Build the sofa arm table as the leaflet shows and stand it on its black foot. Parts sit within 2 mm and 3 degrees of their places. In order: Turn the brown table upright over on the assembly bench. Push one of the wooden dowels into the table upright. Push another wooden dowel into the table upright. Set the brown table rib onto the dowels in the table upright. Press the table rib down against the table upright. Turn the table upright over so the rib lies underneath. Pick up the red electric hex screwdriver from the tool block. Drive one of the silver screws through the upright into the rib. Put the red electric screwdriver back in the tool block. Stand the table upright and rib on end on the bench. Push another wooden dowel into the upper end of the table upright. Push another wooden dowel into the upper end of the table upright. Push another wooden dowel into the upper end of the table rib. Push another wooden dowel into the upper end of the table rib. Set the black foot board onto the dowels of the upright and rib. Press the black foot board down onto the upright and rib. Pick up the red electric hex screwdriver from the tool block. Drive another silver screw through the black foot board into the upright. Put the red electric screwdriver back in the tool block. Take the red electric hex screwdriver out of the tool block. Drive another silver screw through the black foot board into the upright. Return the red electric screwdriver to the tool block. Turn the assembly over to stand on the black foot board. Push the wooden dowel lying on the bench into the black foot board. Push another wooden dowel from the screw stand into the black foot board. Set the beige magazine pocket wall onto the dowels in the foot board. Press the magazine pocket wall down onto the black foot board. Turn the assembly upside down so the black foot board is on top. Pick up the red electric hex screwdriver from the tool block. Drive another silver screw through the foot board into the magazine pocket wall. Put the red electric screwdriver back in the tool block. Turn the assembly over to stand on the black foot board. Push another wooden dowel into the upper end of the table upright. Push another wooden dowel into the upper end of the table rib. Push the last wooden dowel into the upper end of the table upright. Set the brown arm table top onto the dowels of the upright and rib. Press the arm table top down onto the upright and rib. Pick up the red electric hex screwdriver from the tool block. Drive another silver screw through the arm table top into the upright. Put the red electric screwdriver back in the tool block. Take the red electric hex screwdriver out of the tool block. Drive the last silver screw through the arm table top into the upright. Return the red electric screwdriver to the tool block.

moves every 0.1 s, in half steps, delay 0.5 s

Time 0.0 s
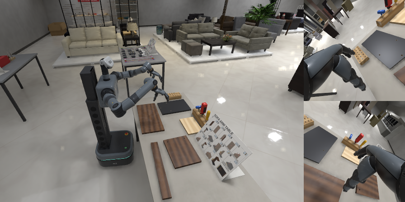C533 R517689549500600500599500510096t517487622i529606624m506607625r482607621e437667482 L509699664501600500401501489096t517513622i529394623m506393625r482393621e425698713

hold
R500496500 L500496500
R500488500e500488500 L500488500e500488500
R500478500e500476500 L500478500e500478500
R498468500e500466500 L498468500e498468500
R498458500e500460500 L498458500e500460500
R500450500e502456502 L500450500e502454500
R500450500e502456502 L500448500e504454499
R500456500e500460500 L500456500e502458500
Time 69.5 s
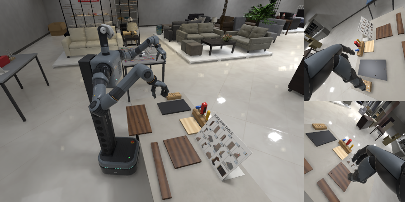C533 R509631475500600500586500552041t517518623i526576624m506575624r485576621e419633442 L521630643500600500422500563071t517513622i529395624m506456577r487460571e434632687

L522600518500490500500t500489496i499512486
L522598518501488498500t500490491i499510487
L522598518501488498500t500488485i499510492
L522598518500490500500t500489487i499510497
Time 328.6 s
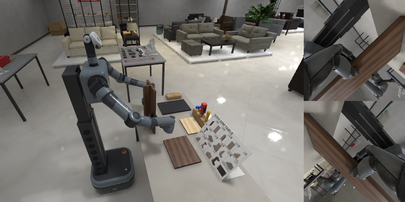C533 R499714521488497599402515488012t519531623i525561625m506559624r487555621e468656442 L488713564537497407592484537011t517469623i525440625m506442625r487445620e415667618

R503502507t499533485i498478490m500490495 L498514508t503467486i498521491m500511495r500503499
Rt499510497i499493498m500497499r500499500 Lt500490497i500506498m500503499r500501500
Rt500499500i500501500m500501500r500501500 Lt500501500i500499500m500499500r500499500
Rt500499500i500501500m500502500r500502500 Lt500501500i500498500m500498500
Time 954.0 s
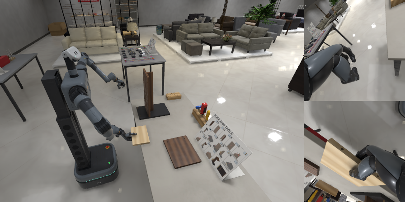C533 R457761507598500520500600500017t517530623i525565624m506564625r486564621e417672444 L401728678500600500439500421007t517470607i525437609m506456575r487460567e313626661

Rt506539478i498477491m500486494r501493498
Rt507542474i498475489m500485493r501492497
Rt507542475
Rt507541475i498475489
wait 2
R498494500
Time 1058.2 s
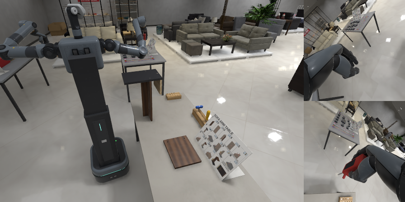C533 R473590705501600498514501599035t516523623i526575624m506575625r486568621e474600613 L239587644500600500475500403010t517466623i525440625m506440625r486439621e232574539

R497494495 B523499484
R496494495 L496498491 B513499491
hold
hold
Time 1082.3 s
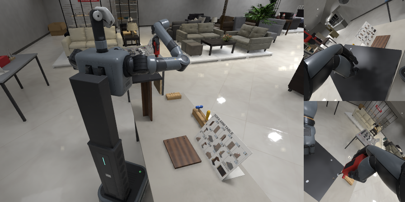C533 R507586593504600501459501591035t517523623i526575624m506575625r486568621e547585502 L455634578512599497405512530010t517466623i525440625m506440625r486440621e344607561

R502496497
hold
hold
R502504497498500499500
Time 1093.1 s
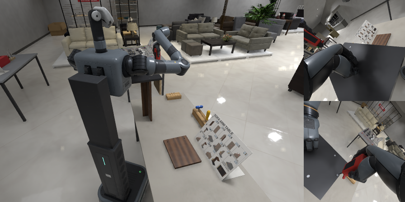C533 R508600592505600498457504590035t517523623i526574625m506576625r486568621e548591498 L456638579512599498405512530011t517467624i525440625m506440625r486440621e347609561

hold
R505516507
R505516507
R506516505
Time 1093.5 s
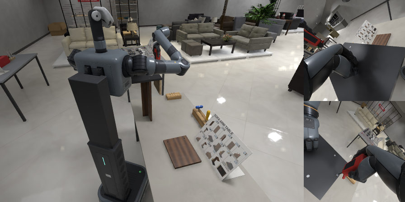C533 R508600592505600498457503590035t517523623i526574625m506576625r486568621e548591498 L456639579512599498405512530011t517467623i525440625m506440625r486440621e347609561

R506516505
hold
R506518505
Lt502502501
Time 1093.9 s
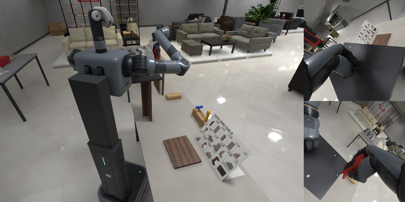C533 R508600592505600498457503590035t517523623i526574625m506576625r486568621e548591498 L456639579512599498405512530011t517467624i525440625m506440625r486440621e347609561

hold
hold
R505518507
hold
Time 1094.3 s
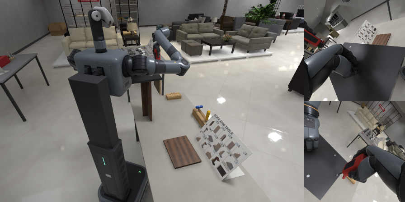C533 R508600592505600498457503590035t517523623i526574625m506576625r486568621e548591498 L456639579512599498405512530011t517467624i525440625m506440625r486440621e347609561

R506518505
hold
hold
R506520505t510546478i498472491m499480493
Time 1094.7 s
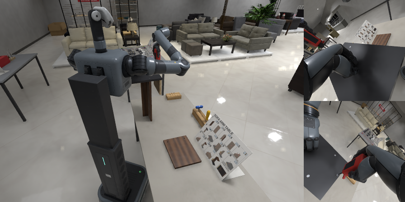C533 R508601592505600499456503590035t517523623i526574625m506576625r486568621e548591498 L456638579512599498405512530010t517467624i525440625m506440625r486440621e347609561

hold
hold
hold
R506522505
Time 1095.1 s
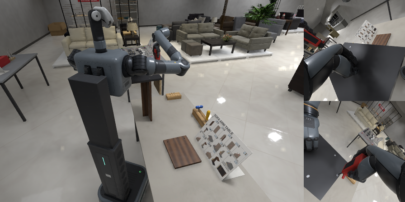C533 R508601592505600499457503590035t520523623i526574625m506575625r486568621e548592498 L456638579512599498405512530010t517467624i525440625m506440625r486440621e347609561

hold
Rm499478492
hold
R508522506
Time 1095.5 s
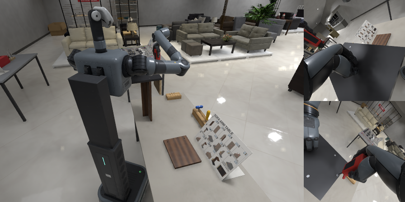C533 R508601592505600499457503590035t517523623i526574625m506576625r486568621e548592498 L456638579512599498405512530010t517467624i525440625m506440625r486440621e347609561

hold
hold
R506522505 Lt503502501
hold
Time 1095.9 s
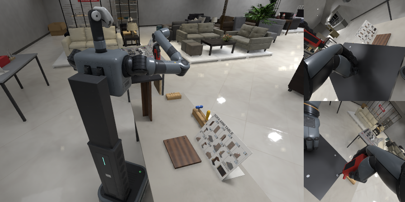C533 R508601592505600499456503590035t515523623i526574624m506576625r486568621e548592497 L456638579512599498405512530010t517467624i525440625m506440625r486440621e346609561

R506522505
R506524505t516546477m499478492
Lt503503501
hold
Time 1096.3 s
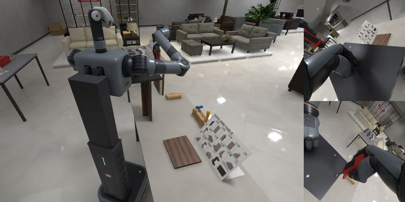C533 R508601592505600499457503590035t516523623i526574624m506576625r486568621e548592497 L456638579512599498405512530010t516467624i525440625m506440625r486440621e347609561

hold
hold
L503524500
L503526500
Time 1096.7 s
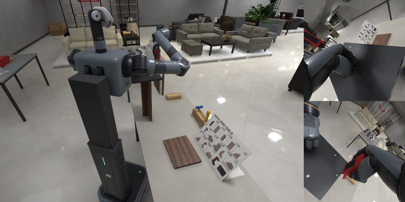C533 R508602592505600499456503590035t516523623i526574624m506576625r486568621e548592497 L456638579512599498405512530010t517466624i525440625m506440625r486440621e347609561

R508524506
hold
R508524506
hold
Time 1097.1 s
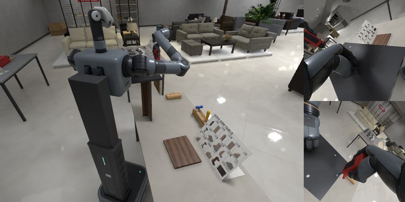C533 R508602592505600499456503590035t517523623i526574624m506576625r486568621e548592497 L456638579512599498405512530010t517466624i525440625m506440625r486440621e347609561

hold
hold
hold
hold
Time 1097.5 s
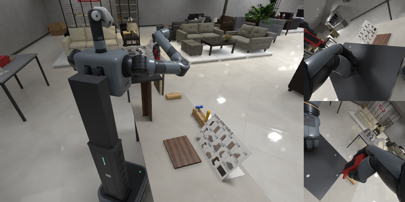C533 R508602592505600499456503590035t517523623i526574624m506576625r486568621e548592497 L456639579512599498405512530010t517466624i525440625m506440625r486440621e347609561

Lt503503501
Rt510545478i498471491m499479493
hold
hold
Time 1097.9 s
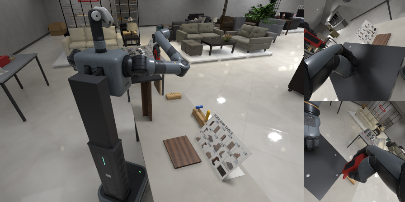C533 R508602592505600499456503590035t516523623i526574624m506576625r486568621e548592497 L456639579512599498405512530010t517467624i525440625m506440625r486440621e347609561

hold
Rt508545479m499480493 Lt504503501
R506520505 L503528500
R506522505
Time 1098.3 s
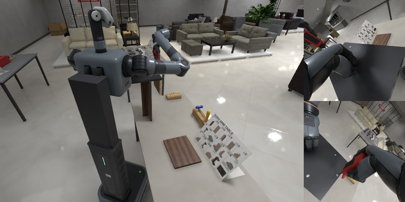C533 R508602592505600499457503590035t521523623i526574625m506575624r486568621e548592497 L456639579512599498405512530010t517467624i525440625m506440625r486440621e347609561

hold
L503528500t503504501
R508522506t516546478i498474491m499477492
R508522506
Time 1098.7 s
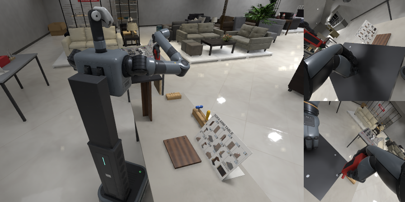C533 R508602592505600499457503590035t520523623i526574625m506575625r486568621e548592497 L456639579512599498405512530010t517467624i525440625m506440625r486440621e347609561

hold
hold
hold
hold
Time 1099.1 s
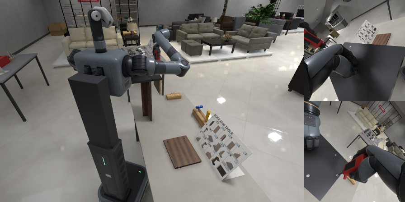C533 R508603592505600499456503590035t513523623i526573624m506577625r486568621e548593497 L456639579512599498405512530010t517466623i525440625m506440625r486440621e347609561

Lt503504502
hold
hold
Rt518547477i498475492m499477492
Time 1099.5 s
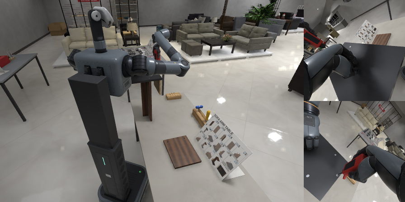C533 R508603592505600499456503590035t515523623i526573624m506576625r486568621e548593497 L456639579512599498405512530010t517467623i525440625m506440625r486440621e347609561

hold
hold
hold
hold
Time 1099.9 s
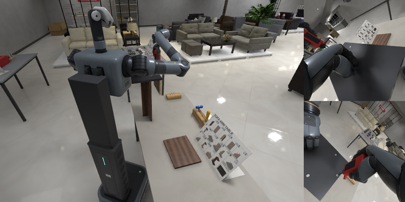C533 R508603592505600499456503590035t513523623i526572624m506577625r486568621e548593497 L456639579512599498405512530010t517467624i525440625m506440625r486440621e347609561

Rt511546478i498472491m499479493
R505520507
hold
hold
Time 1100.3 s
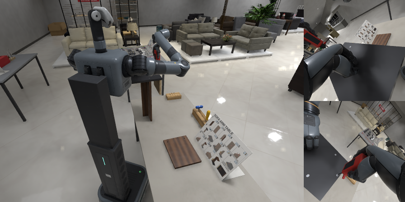C533 R508603592505600499457503590035t520523623i526574624m506575624r486568621e548593497 L456638579512599498405512530010t517467624i525440625m506440625r486440621e347609561

R508520506
R508522506 Lt502504501
hold
hold
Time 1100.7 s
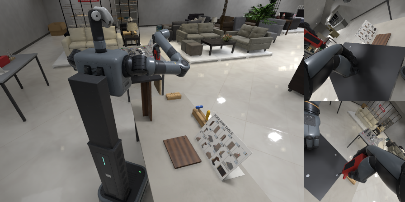C533 R508603592505600499456503590036t516523623i526573624m506576625r486568621e548593497 L456638579512599498405512530010t517467624i525440625m506440625r486440621e347609561

hold
hold
hold
hold
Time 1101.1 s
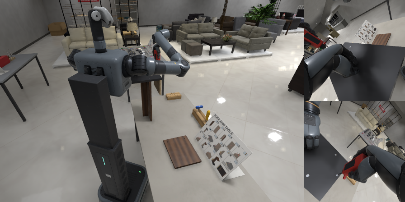C533 R508603592505600499456503590035t519523623i526574624m506576625r486568621e548593497 L456639579512599498405512530010t517467624i525440625m506440625r486440621e347609561

hold
Rt516546478i498474492m499477492
Rt519547477m499476492
hold
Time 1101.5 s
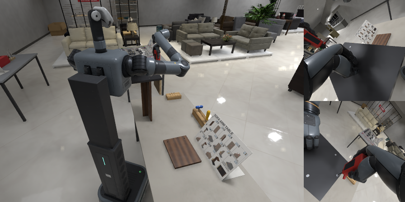C533 R508603592505600499456503590036t517523623i526573624m506577625r486568621e548593497 L456639579512599498405512530010t517467624i525440625m506440625r486440621e347609561

hold
R508520506
Lt503505501
hold
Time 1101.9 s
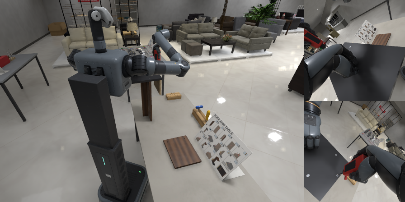C533 R508604592505600499455503589036t512521623i526571624m506578625r486568621e548593497 L456639579512599498405512530010t516467624i525440625m506440625r486440621e347609561

R511522506
hold
R508522506
R508522506
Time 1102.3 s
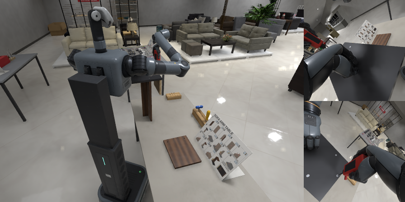C533 R508604592504600500455502589037t514521623i526571624m506578625r486568621e548593497 L456639579512599498405512530010t517467623i525440625m506440625r486440621e347609561

hold
hold
Rt517549476i498477493m499475492
Rm499475492
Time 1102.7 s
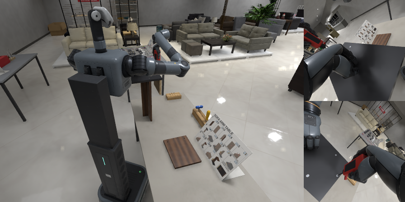C533 R508604592504600500455502589037t515521623i526571624m506578625r486568621e548593497 L456639579512599498405512530010t517467623i525440625m506440625r486440621e347609561

Rm499475492 Lt504505502
Rm499476492
Rm499475492 Lt504504502
Rm499475492
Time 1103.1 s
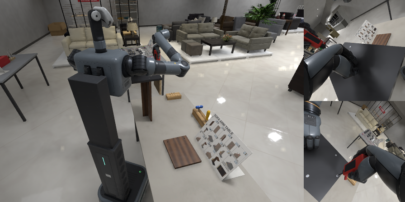C533 R508604592504600500455502589037t516520623i526571624m506578625r486568621e548593497 L456639579512599498405512530010t517467623i525440625m506440625r486440621e347609561

Rm499475492
Rm499475492
Rm499475492
Rm499476492
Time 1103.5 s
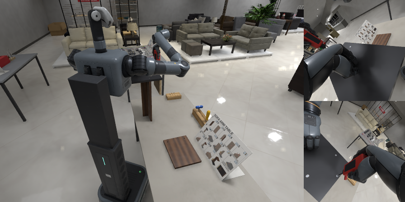C533 R508604592504600500455502589038t517520623i526571624m506578625r486568621e548593497 L456639579512599498405512530010t517467623i525440625m506440625r486440621e347609561

R509522505m499476492
Rm499476492 Lt503505502
Rm499475492
Rm499475491
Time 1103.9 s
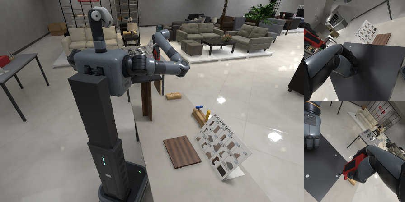C533 R508604592504600500455502589038t518520623i526572624m506578625r486568621e548593497 L456639579512599498405512530010t517466624i525440625m506440625r486440621e347609561

Rm499476491
Rm499475491 Lt503506501
Rt513549476m499476491
Rm499476492
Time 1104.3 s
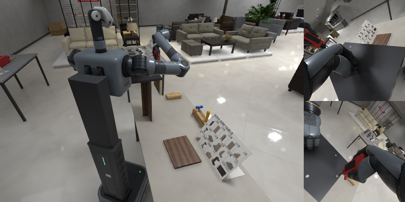C533 R507604592504600500455502589038t519520623i526572624m506578625r486568621e548593497 L456638579512599498405512530010t517466624i525440625m506440625r486440621e347609561

hold
R509522505
hold
hold
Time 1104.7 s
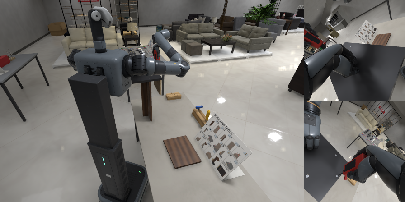C533 R508604592504600500455502589038t520520624i526572624m506578625r486568621e548593497 L456638579512599498405512530010t517467624i525440625m506440625r486440621e347609561

hold
Rt511549477m499476492
hold
hold
